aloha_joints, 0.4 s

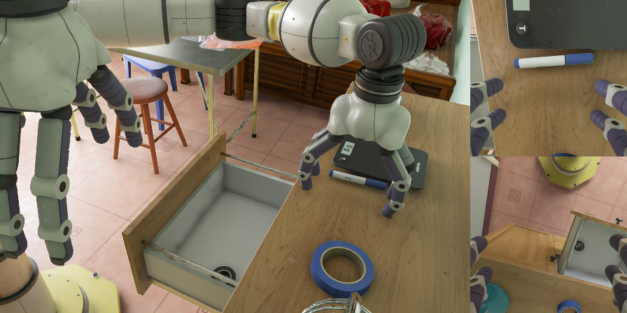R joints 116 15 -87 95 116 -98 -30, 571 0 1053, 0 0 -100, -37 93 0, 202, tips 30 -117 235, 29 116 235, -29 116 235, -29 -116 235. L joints 90 38 -79 68 -94 100 34, 865 438 837, 0 0 -100, 100 7 0, 154, tips 29 90 234, 29 -89 235, -29 -90 234, -29 90 235. Torso joints 476. Camera 956 -234 1403, -40 68 -61, 86 51 1
[1.568, 0.661, -1.372, 1.195, -1.649, 1.748, 0.593, 0.76, 0.029, 0.090, 0.234, 0.029, -0.089, 0.235, -0.029, -0.090, 0.234, -0.029, 0.090, 0.235, 2.027, 0.269, -1.511, 1.655, 2.020, -1.704, -0.519, 1.00, 0.030, -0.117, 0.235, 0.029, 0.116, 0.235, -0.029, 0.116, 0.235, -0.029, -0.116, 0.235, 0.476]

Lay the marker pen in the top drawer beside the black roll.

[1.592, 0.668, -1.366, 1.142, -1.650, 1.770, 0.598, 0.76, 0.029, 0.090, 0.234, 0.029, -0.091, 0.235, -0.029, -0.090, 0.235, -0.029, 0.091, 0.235, 2.027, 0.269, -1.511, 1.655, 2.020, -1.704, -0.519, 1.00, 0.030, -0.117, 0.235, 0.029, 0.116, 0.235, -0.029, 0.116, 0.235, -0.029, -0.116, 0.235, 0.476]
